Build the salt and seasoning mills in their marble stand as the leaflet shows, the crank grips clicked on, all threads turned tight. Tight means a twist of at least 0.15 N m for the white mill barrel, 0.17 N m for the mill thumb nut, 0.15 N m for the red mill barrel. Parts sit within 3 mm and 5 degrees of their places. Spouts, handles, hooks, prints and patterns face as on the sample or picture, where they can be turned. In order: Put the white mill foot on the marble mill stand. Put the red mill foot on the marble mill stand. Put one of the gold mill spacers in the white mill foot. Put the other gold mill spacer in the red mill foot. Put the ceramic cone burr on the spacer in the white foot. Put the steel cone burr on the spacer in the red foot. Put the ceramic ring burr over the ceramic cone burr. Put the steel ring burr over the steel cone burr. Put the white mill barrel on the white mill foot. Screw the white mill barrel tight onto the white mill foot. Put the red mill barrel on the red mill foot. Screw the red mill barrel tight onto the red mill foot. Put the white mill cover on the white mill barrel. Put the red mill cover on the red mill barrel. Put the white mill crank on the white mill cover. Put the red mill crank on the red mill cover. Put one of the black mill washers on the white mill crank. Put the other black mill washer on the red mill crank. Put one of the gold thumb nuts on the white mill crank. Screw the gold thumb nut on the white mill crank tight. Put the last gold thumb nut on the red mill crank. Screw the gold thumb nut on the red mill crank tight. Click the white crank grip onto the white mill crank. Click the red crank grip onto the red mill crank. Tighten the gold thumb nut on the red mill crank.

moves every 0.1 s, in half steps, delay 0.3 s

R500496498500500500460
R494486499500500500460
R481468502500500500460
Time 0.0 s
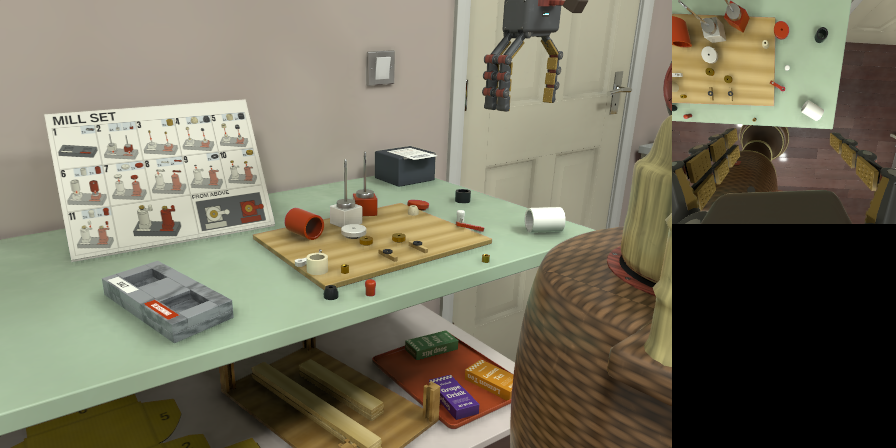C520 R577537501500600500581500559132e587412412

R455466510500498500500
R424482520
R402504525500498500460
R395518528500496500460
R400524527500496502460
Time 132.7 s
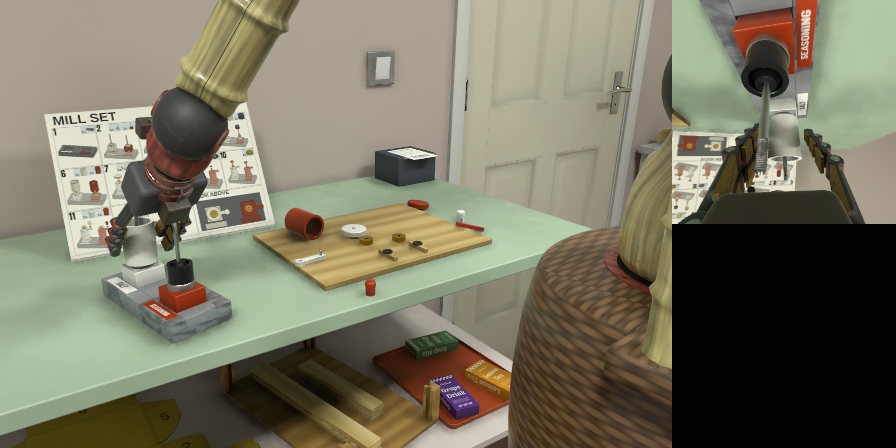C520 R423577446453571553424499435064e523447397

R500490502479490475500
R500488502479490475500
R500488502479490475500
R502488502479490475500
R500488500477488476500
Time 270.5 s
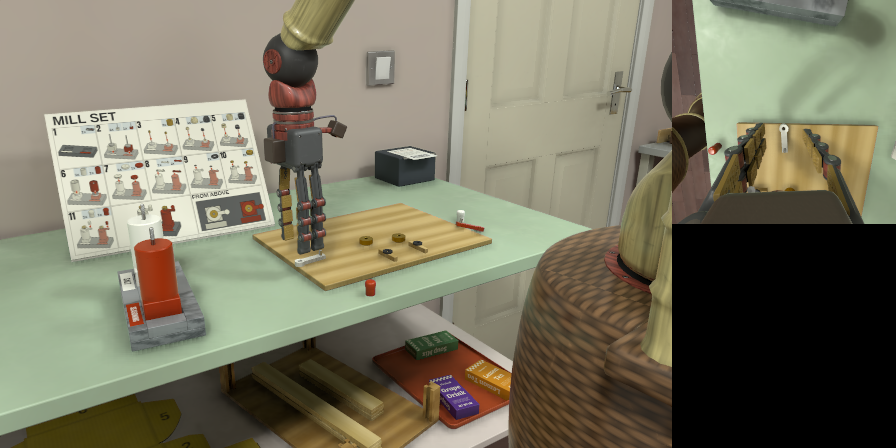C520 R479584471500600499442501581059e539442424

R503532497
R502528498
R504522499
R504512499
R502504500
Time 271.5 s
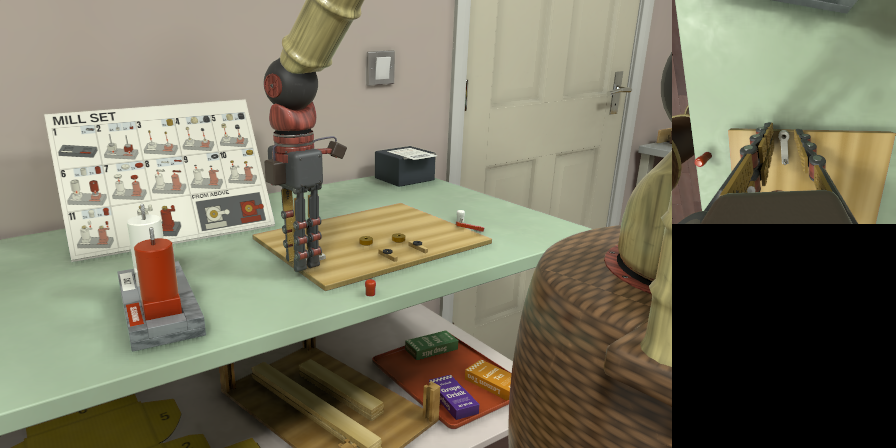C520 R479593471500600499442501581033e536447426

R502496498500500500500
hold
hold
hold
hold
hold
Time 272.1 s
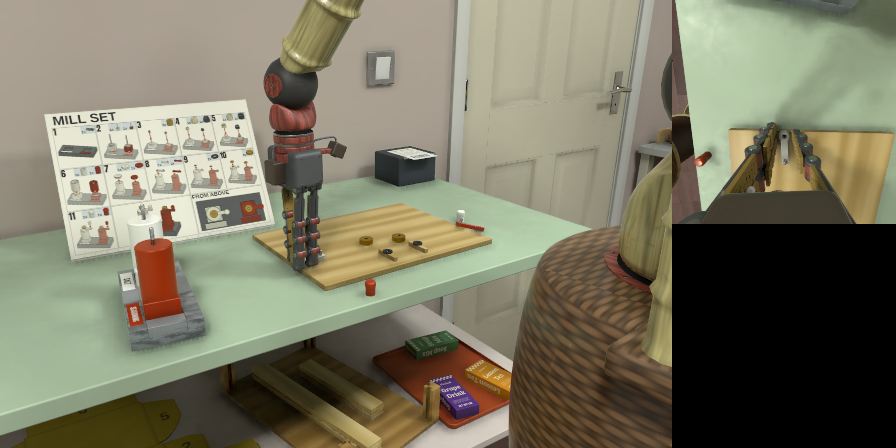C520 R479593471500600500442500581017e536447426

hold
hold
R502474498500510500500
R500450498500522500500
R496432499502532502500
R495432495500538500500
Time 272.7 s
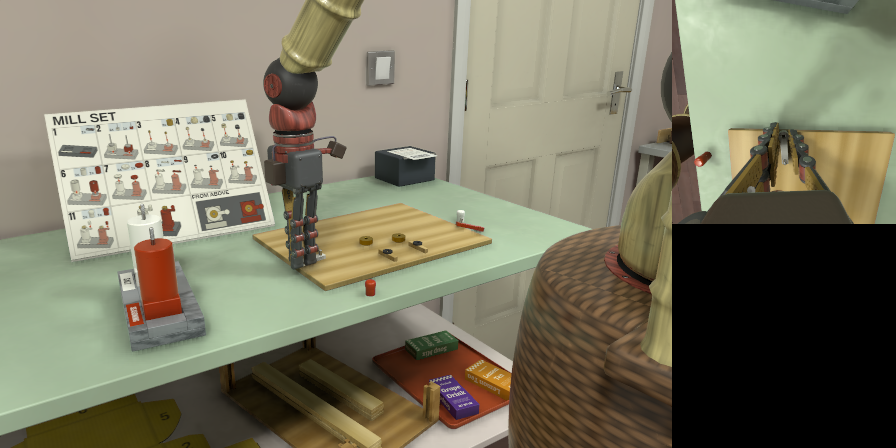C520 R479592471501600500443501582015e537446426

R489432495500540500500
R481434494500538500500
R476440490500536500500
R472442490500536500500
R470450487498536500500
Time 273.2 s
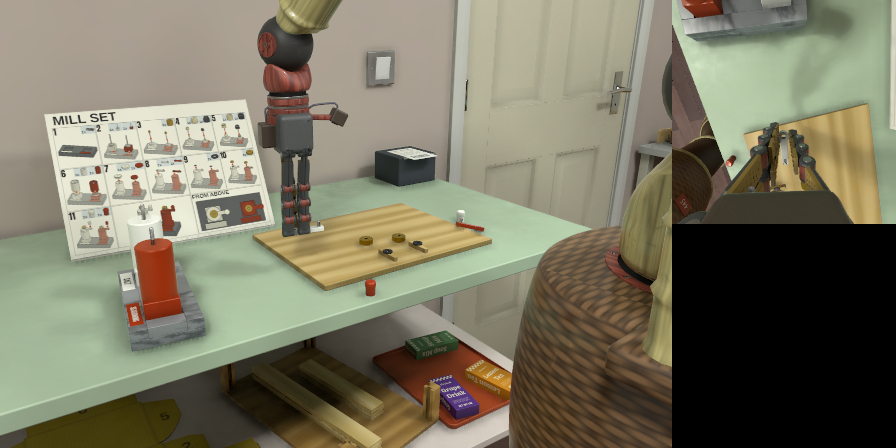C520 R476575470500600500472500596015e541438421

R464454486498536500500
R458462485500534500500
R454466484500534500500
R453470481500534502500
R453476481500534502500
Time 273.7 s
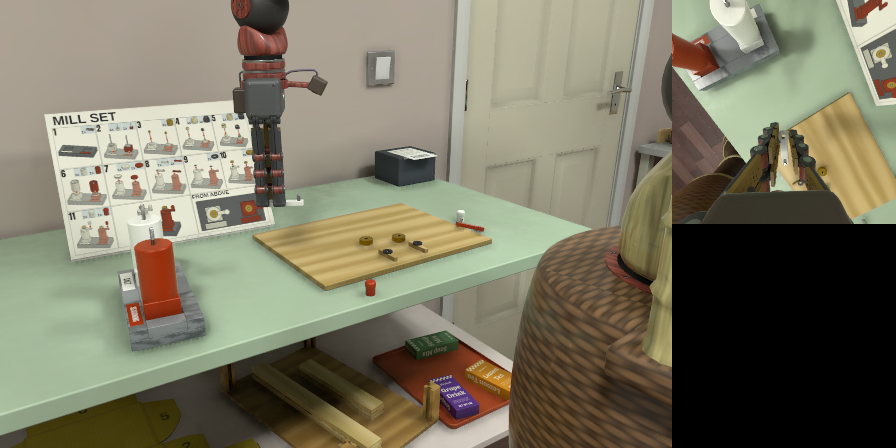C520 R467563466500600500503500600015e540435417

R451478481500534502500
R449478480500534500500
R449480480500534500500
R449482480500534502500
R451482481500534502500
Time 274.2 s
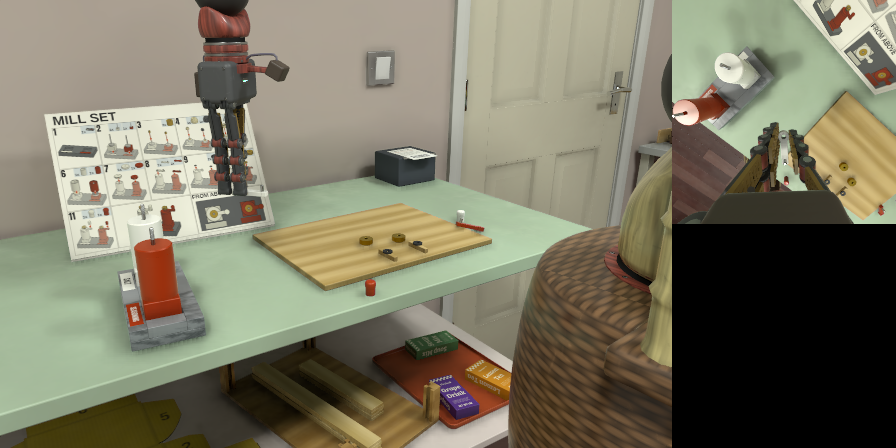C520 R454558462500600500533500594015e534437416

R449480482500534502500
R447478480500536500500
R443480479500538502500
R441478479500538502500
R443480479500538502500
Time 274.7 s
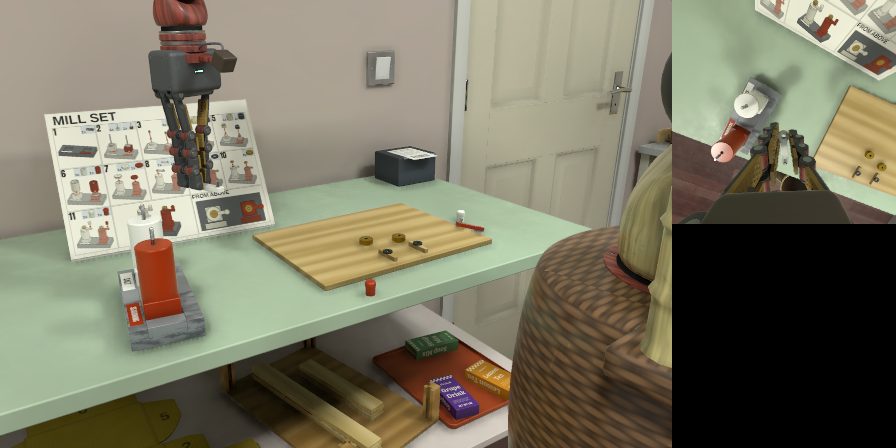C520 R440554457500600500560500580015e527440415

R445480480500538502500
R449486480500536500500
R459494483500532502500
R470504487500526502500
R487506493500516502500
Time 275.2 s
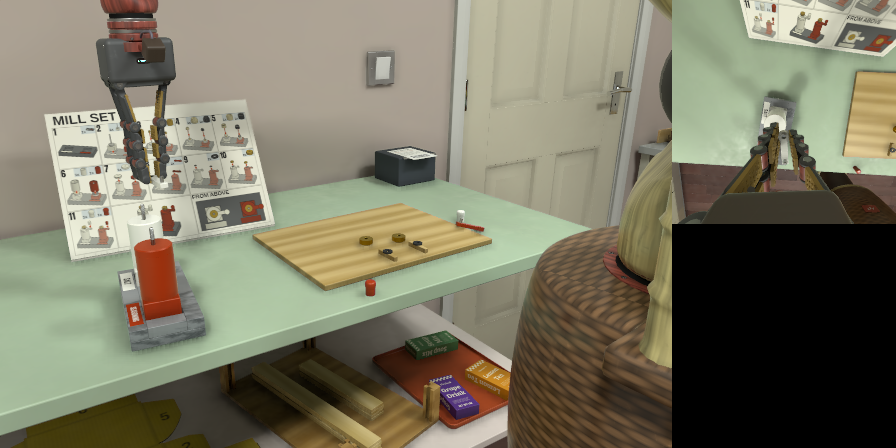C520 R423550451500600500585500553015e518445413

R497504497500508500500
R502500498
Re493520503
hold
hold
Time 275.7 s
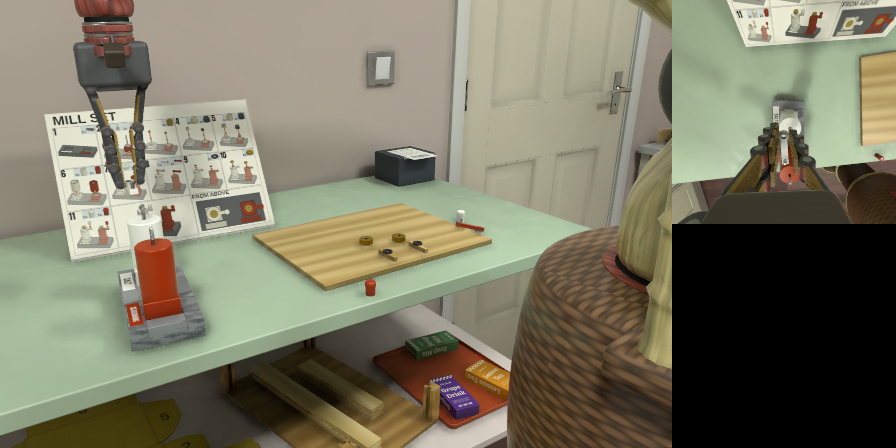C520 R420552450500600500590500543015e514448413

hold
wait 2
R515508499502500502500
R525520497
R527526498
R516522500
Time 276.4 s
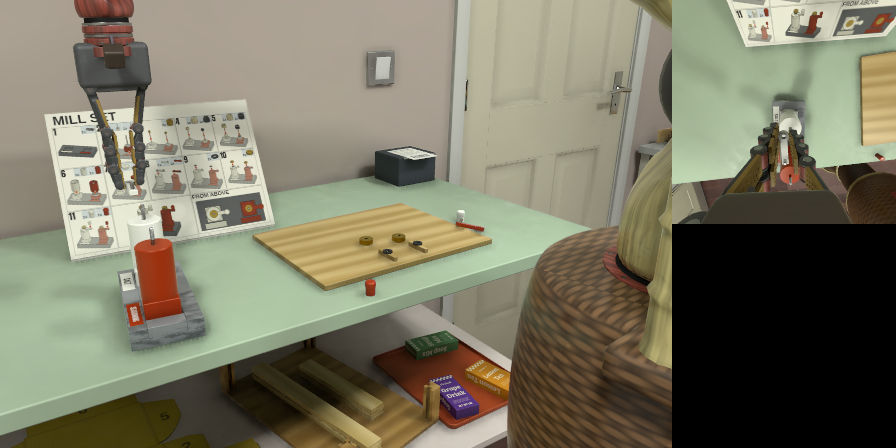C520 R420552450499600500590501544015e515448413

R508520500
R504520499
R502522498
R504522499
R504520499
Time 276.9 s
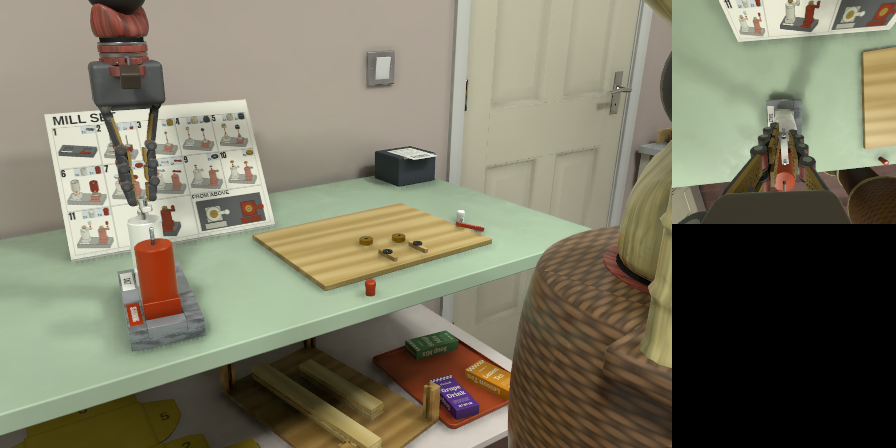C520 R424559450499600500590501544015e516449413

R504512501
R502504500
hold
hold
hold
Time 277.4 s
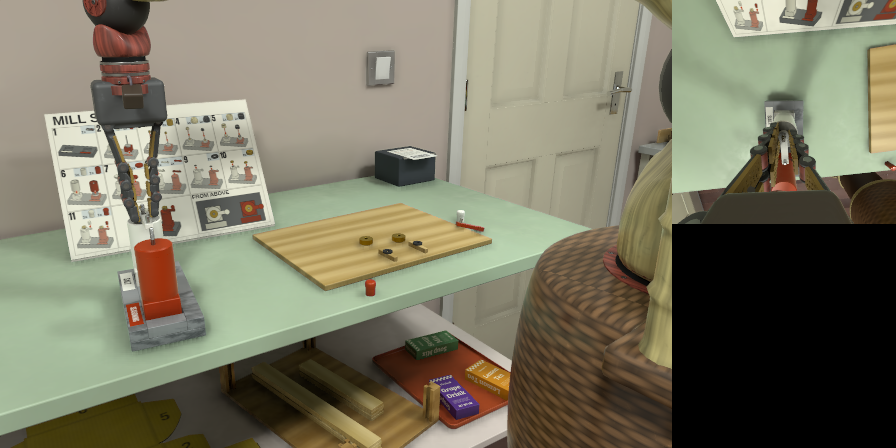C520 R424564450499600500590501544015e515451414

R504496499500502500513
hold
hold
hold
hold
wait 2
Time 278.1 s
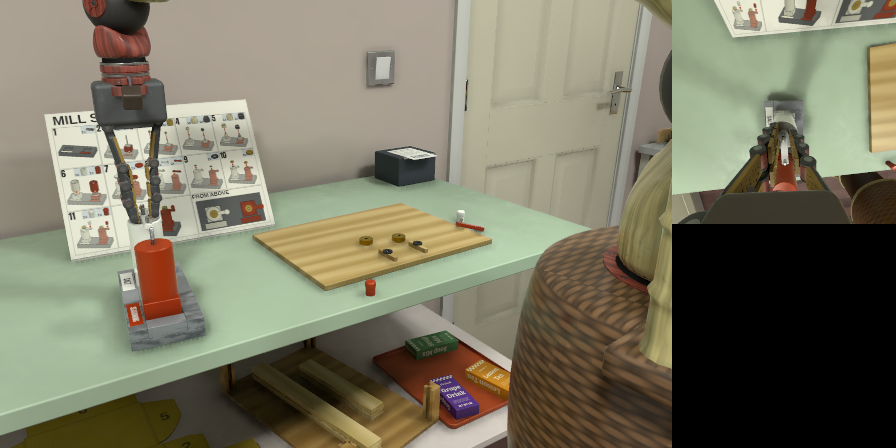C520 R424564450499600500590501543026e515451414

hold
R506472501500498502500
R511452505500494502500
R537444517499488504500
R567462529499482504500
R591480543497478503500
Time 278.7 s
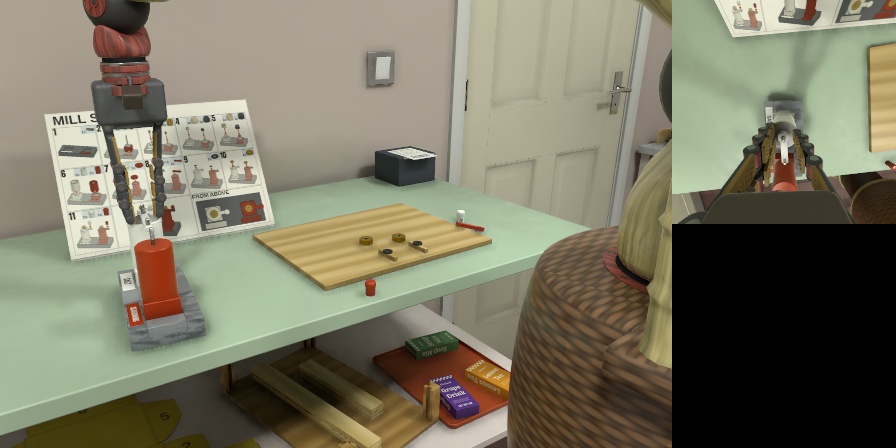C520 R424560450498600500590502544028e517448413

R602494549497476503500
R604506550497476505500
R602510547499476506500
R600512547499476504500
R598510547499476504500
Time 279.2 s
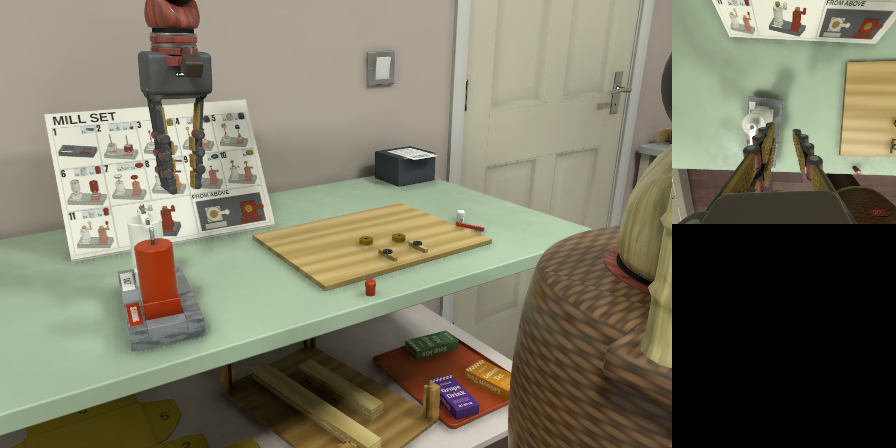C520 R443556459494600498581506558028e532438416

R598510547499476504500
R598510547499476504500
R599512545499478504500
R596510546499478504500
R596510546501476506500
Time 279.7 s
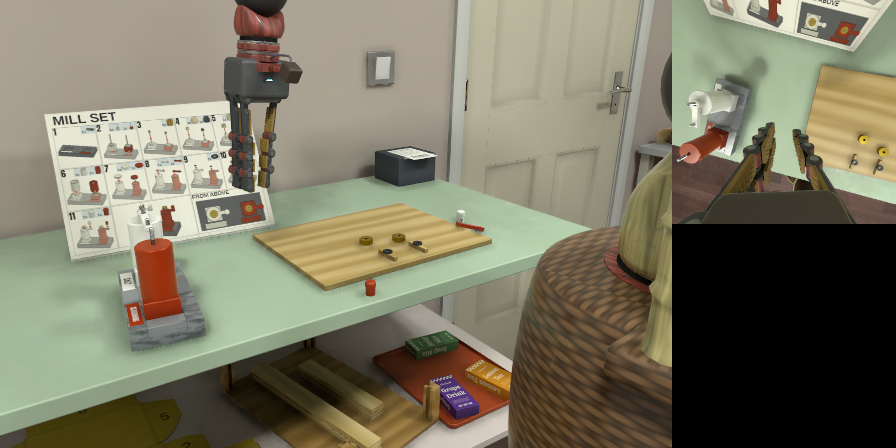C520 R467559472490599495566510574028e546433420

R596510546501476506500
R596510546501478504500
R597510544501478504500
R596510546501476504500
R598510547501476506500
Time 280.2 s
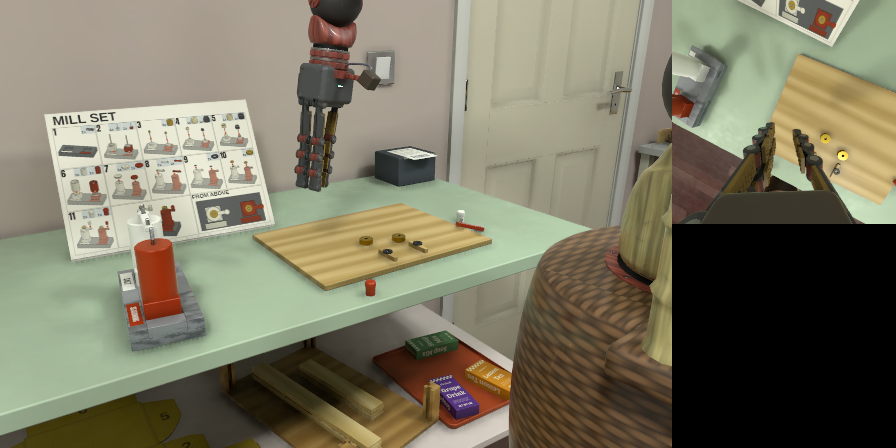C520 R494563485486599492548514587028e557432425

R598512547501478506500
R598512547501478506500
R596510546503478505500
R596510546503476505500
R598510547503476507500
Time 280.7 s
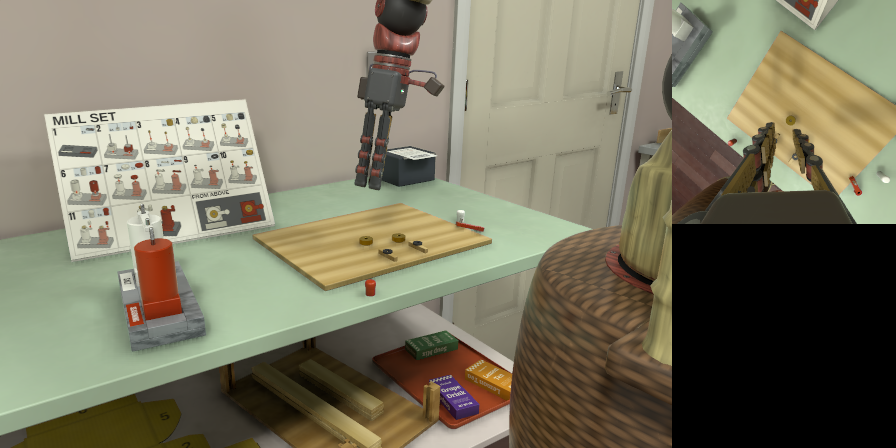C520 R516566496482598489530516594028e568433431

R600512547503476507500
R602514549503476507500
R598516547503476507500
R585526542503478507500
R569538532503480505500
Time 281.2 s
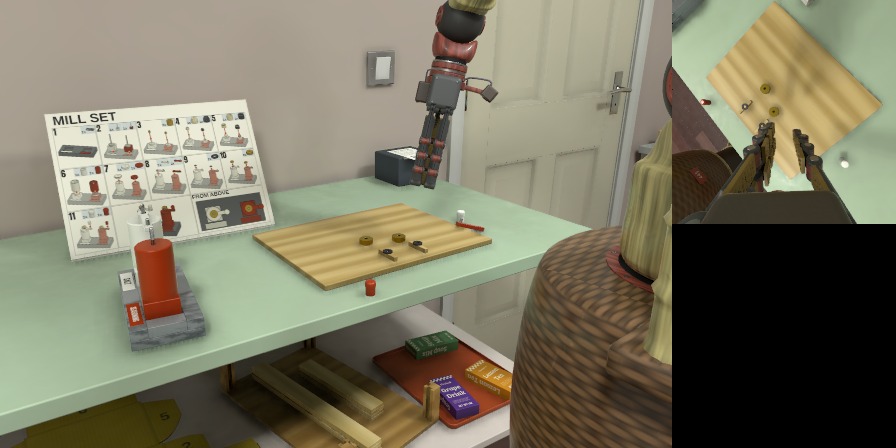C520 R543570510477596486507516598028e578437440

R545544518503484503500
R523542509503488503500
R506530501
R500516498502496500500
hold
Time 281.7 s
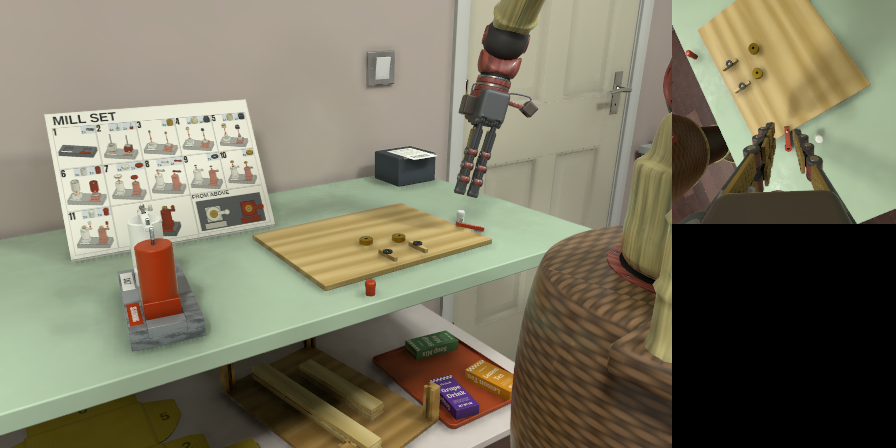C520 R559580518475595483490515598028e584444450

hold
hold
hold
hold
R497498495
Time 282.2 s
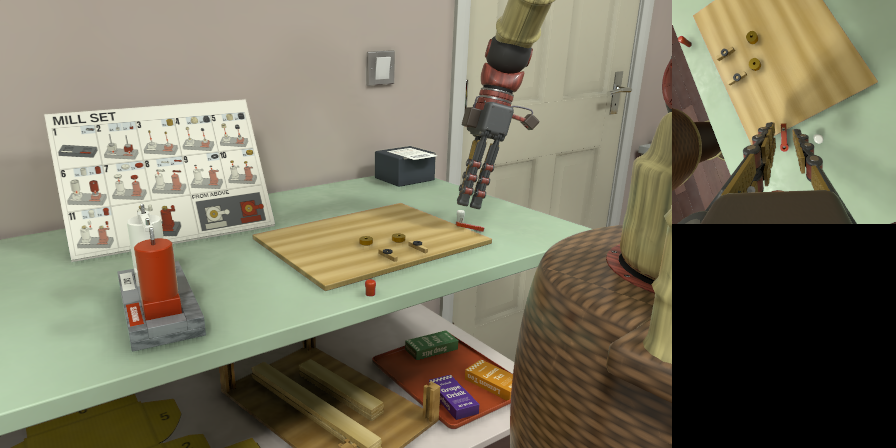C520 R559582518475595483488514598028e585446451

hold
R497496495
Re498514491
hold
R501500496
R499514494500500498500
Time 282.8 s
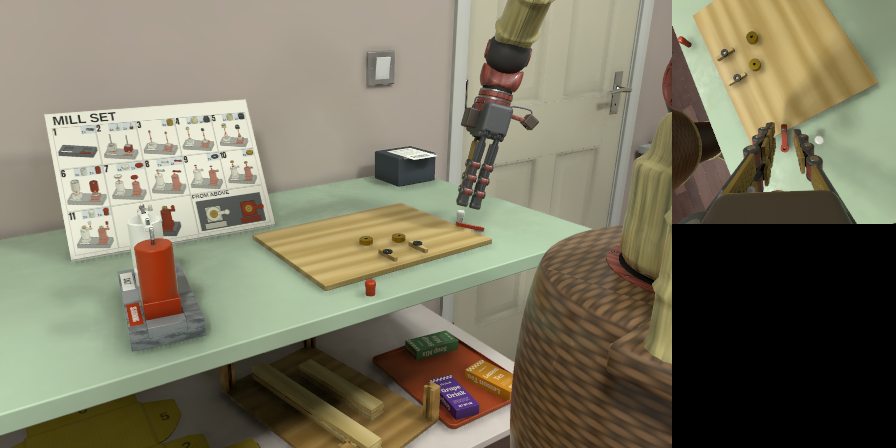C520 R559582517475595484488514598028e584446451

R500532492501500496500
R498540489
R500538492
R502528492
R501518494
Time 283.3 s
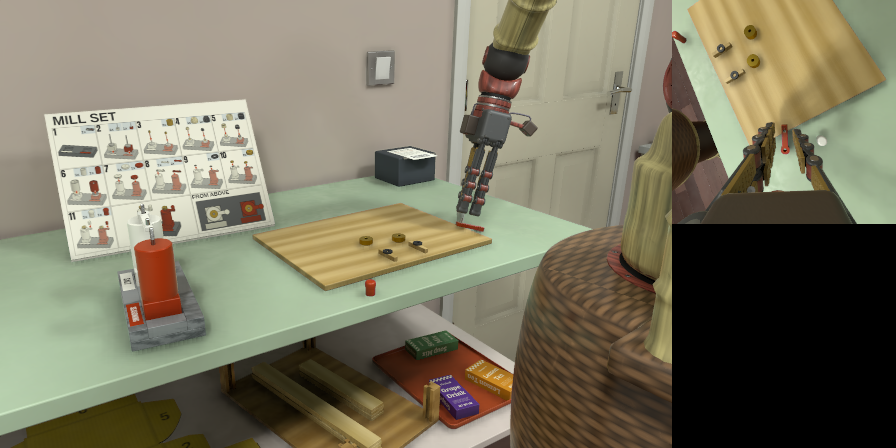C520 R559588516476596484488514598028e584449452

R501508496
Re497512497
hold
hold
R498496498500500500480
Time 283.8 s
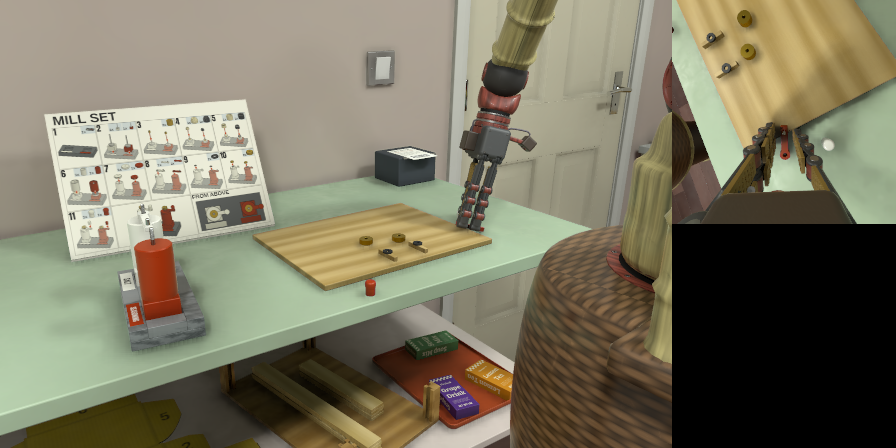C520 R559593516476596484488514598028e583452453

hold
hold
hold
hold
hold
hold
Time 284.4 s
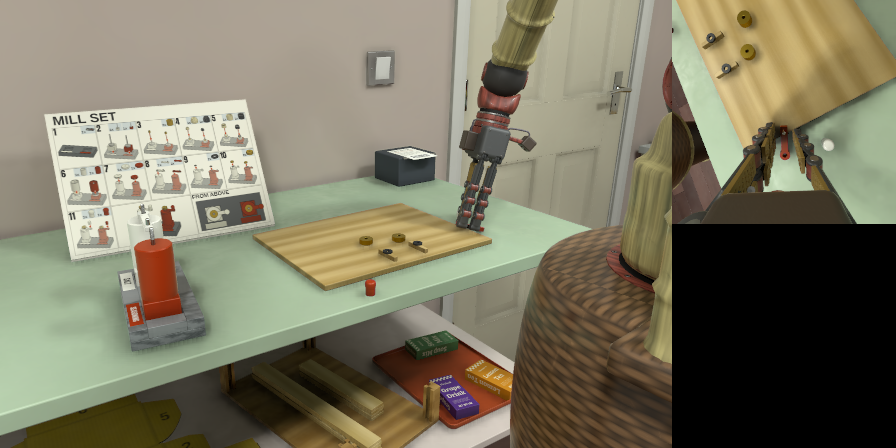C520 R559593516476596484488514598025e583452453

hold
hold
hold
hold
hold
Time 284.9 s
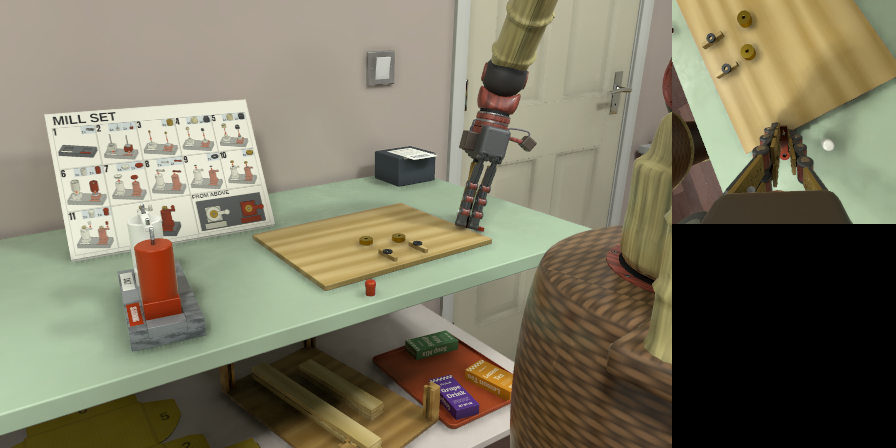C520 R559593516476596484488514598011e583452453

R499470496504494501500
R497442493506486501500
R490408490510476500500
R479396477510470500500
R461394465510466500500
R445410451510464500500
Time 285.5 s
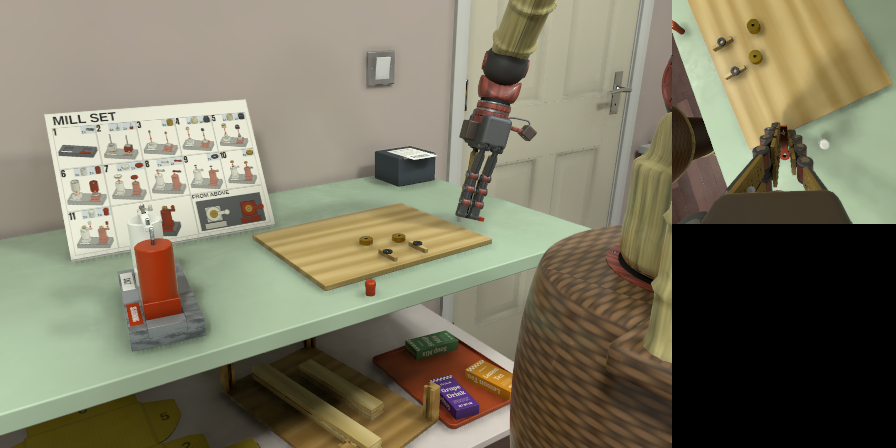C520 R558584515477596485480510597010e583446447

R430434439508464500500
R420456429508464500500
R416472426508464500500
R416480426508466500500
R418484428508466500500
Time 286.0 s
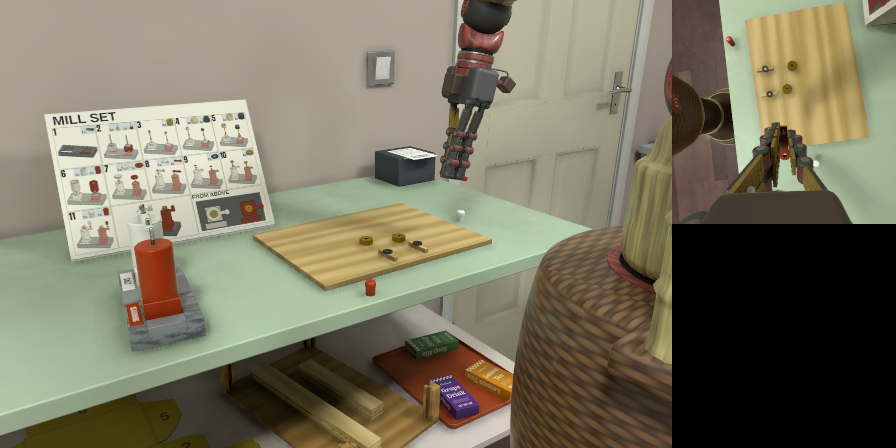C520 R544564503482598488451501587010e578433430

R420486429506468499500
R422486429506468501500
R422486429506466501500
R422486429506466501500
R421486431506468499500
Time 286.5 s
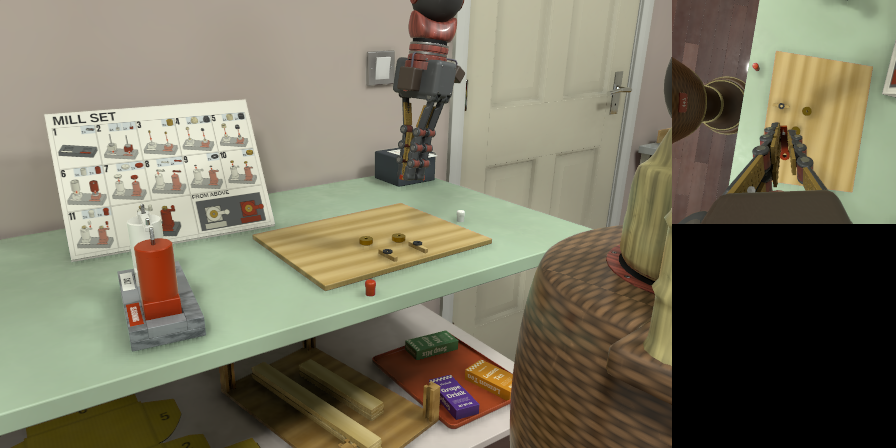C520 R520560483486599491426496567010e572428417

R421486431506468499500
R419484431506468501500
R421484431504466501500
R423484432504466499500
R421484431504466499500
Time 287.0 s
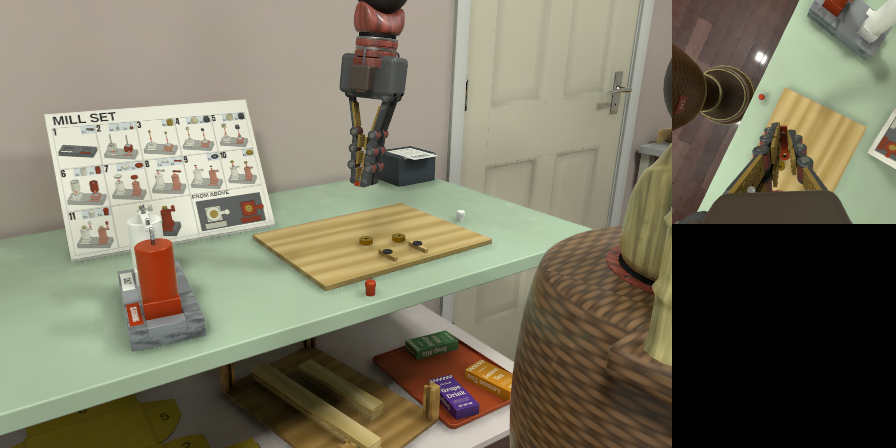C520 R500557465490599494410493542010e567426409

R421484431504468499500
R421486431504468499500
R423484432504466499500
R422484429502466498500
R418484428502466498500
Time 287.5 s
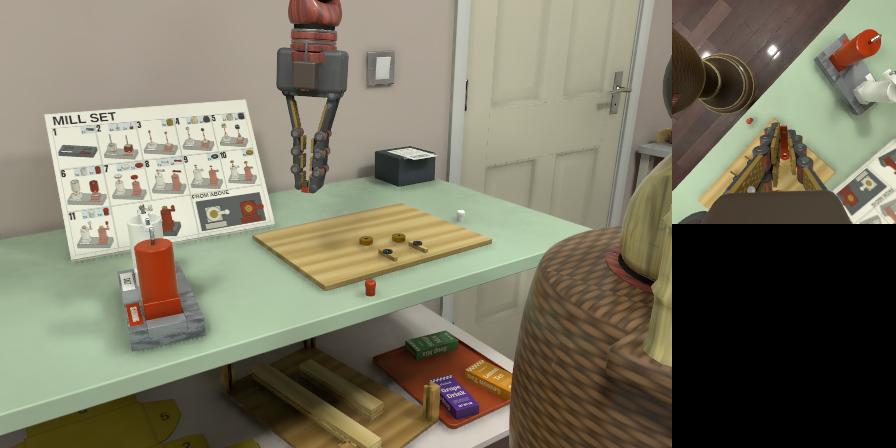C520 R479554447494600497401494514010e559426404

R414484425502464498500
R414484425504464499500
R416484426502464498500
R418484428502466498500
R427488434503468497500
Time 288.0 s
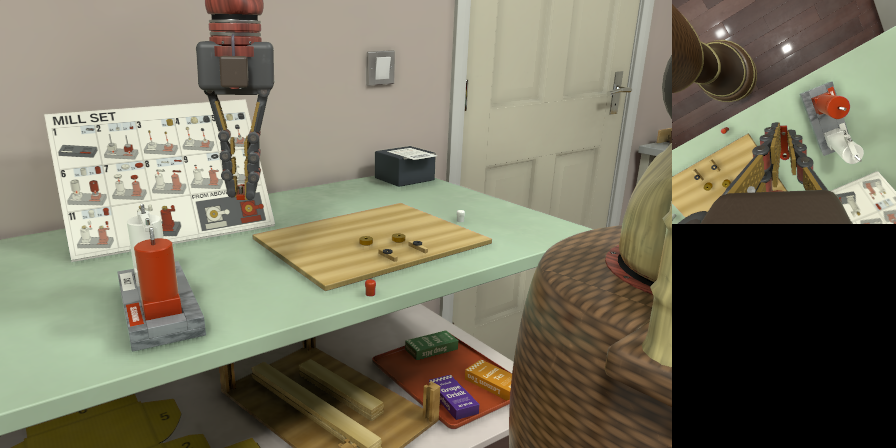C520 R459551430498600499401497485010e547429399

R437494443502472498500
R456502459500478500500
R475508476500484500500
R490508490500490500500
R499506496
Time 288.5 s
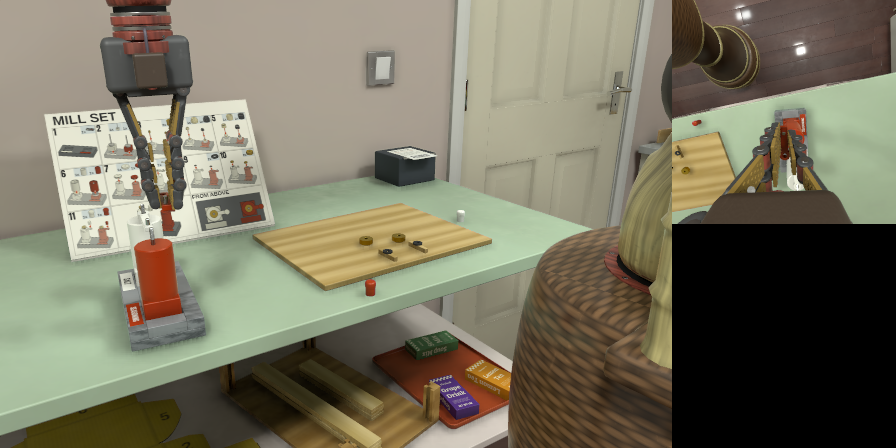C520 R440550414501600501409501459010e534433395

hold
hold
hold
hold
hold
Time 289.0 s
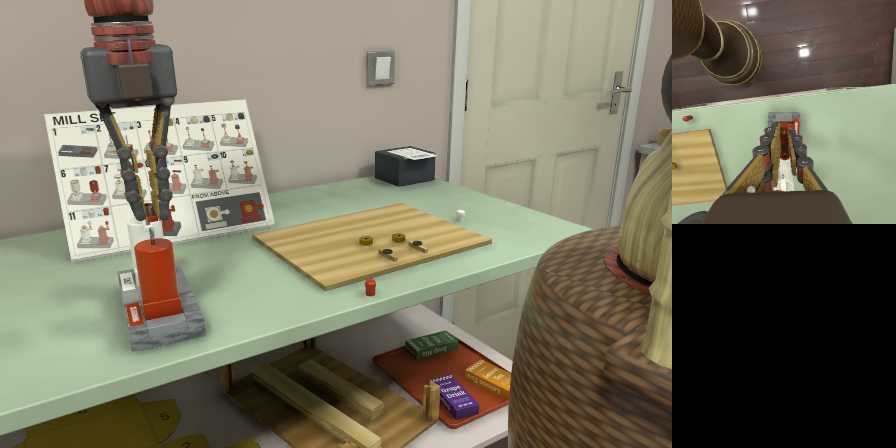C520 R439552413501600501410501456010e532435394

hold
hold
R506496501
hold
R506496501
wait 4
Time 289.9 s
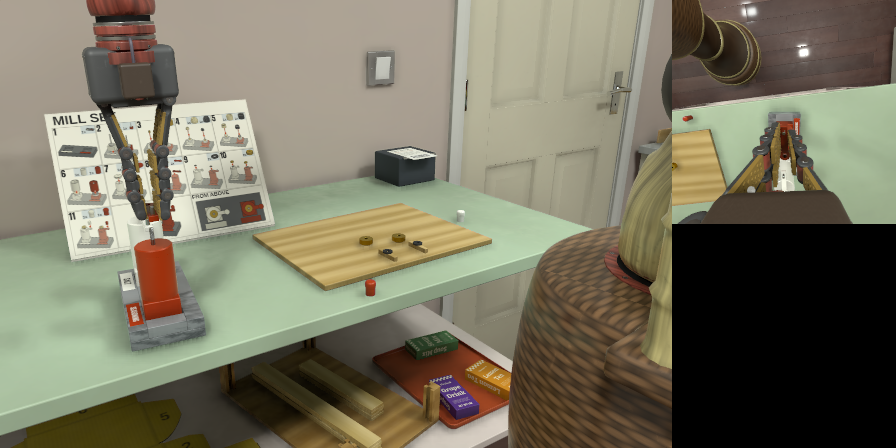C520 R440552413501600501410501456010e532435394

hold
R500510508
R498524516
R499530514
R500524508
R502518502
R504516501
R504520499
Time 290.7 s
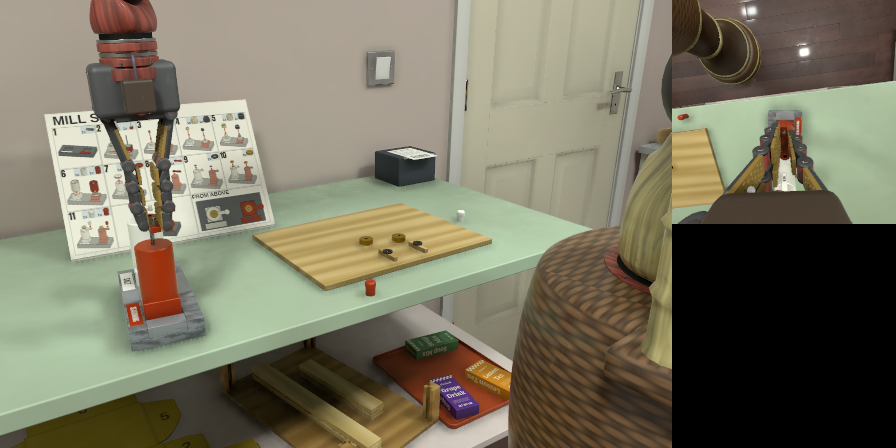C520 R439558416501600501410501456010e529437396

R504524499
R502522498
R502514500
hold
Re502518498
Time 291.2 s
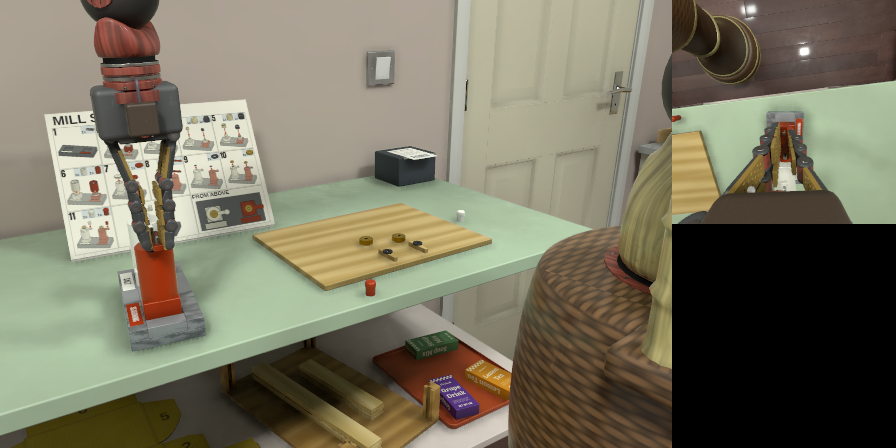C520 R439564416501600501410501456010e527440396

R504498499
hold
hold
hold
hold
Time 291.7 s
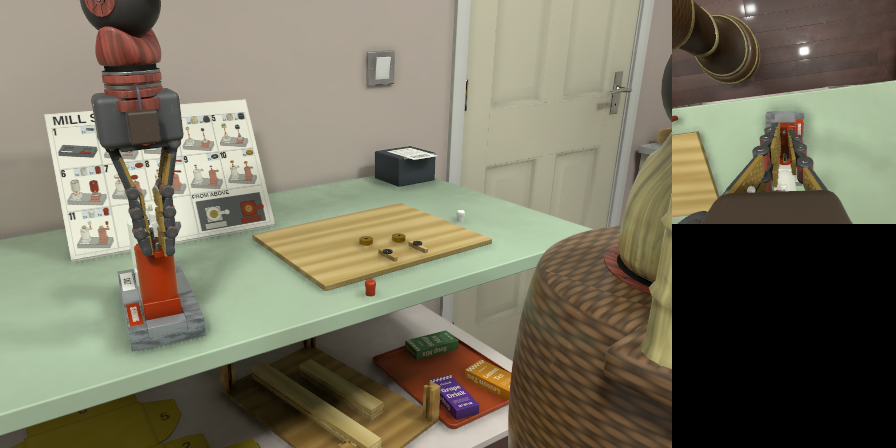C520 R439564416501600501410501456010e528441396

R502498498500500500512
hold
hold
hold
R504496501
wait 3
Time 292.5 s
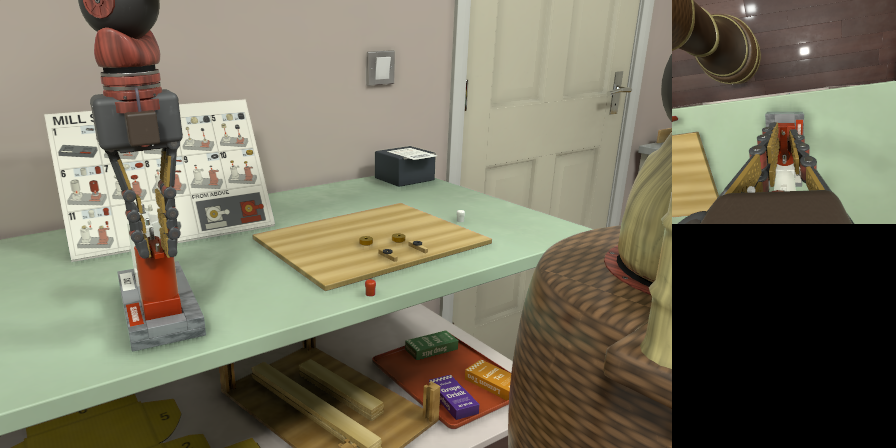C520 R439565416501600501410501456022e527441396

R504476501500504502510
R508456502500510502500
R518450512502522502500
R532464522500532500500
R542480530500538500500
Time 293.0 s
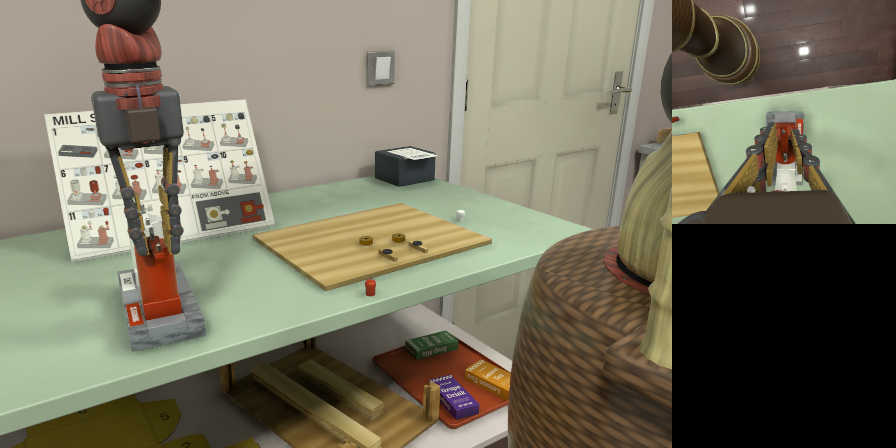C520 R439560416500600501408500460023e529439396

R544490532500540500500
R548500533500540500500
R546504533500540500500
R548506533500540500500
R546506533500538500500
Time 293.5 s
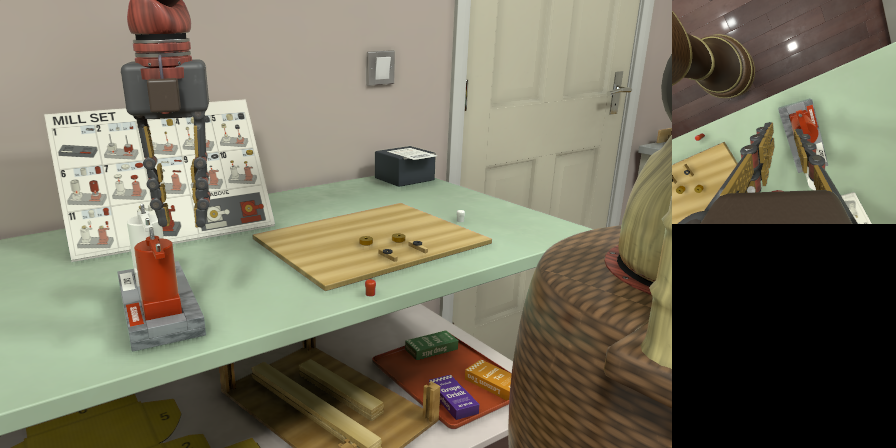C520 R448557423500600501401500490032e537434398

R546508533500538500500
R546510531500538500500
R544508530500538500500
R544508532502538500500
R544508532502538498500
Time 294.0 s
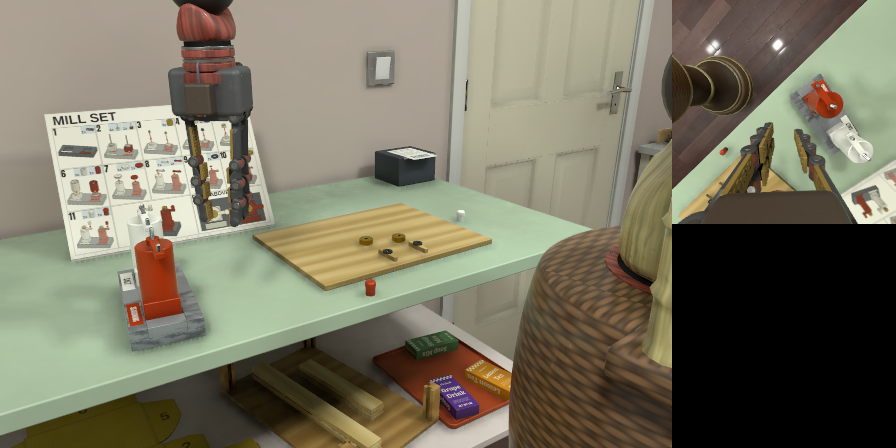C520 R459560432500600501403500524033e543432401

R544508530500538500500
R542508530500538500500
R544510530500538500500
R542508530500536500500
R544508532500536500500
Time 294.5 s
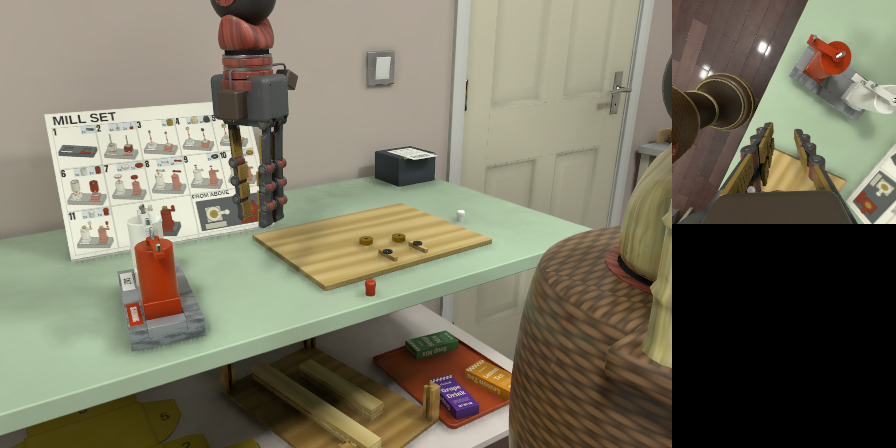C520 R470563440500600501417499555033e548431403

R544508530500538500500
R544508530500538500500
R542508530502538500500
R544510530502536498500
R544508530500536498500
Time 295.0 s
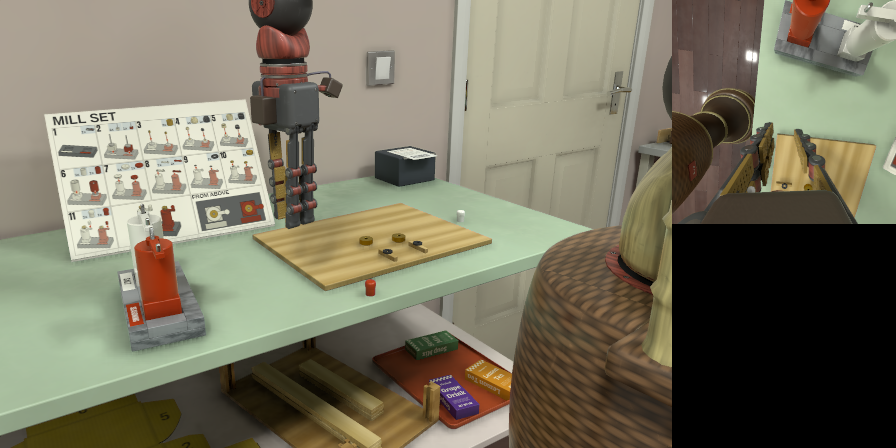C520 R480565448500600500439500579033e552431406

R544508530500538500500
R542508532500538500500
R542508532500538500500
R542508530500536500500
R544510530502538500500
